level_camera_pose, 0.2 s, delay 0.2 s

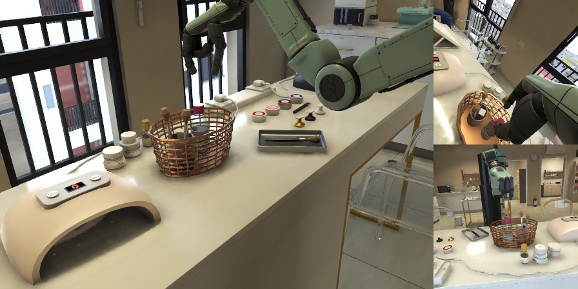R -41 226 976, -3 100 -8, -95 0 33, 22, tips 19 27 149, 20 85 150, 8 52 89, -13 48 80. Camera 493, -1 41 91, 100 4 0
R490557494497600492405500533022t500500500i500500500m500500500r500500500

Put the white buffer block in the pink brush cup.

R490556494498600491405501532022
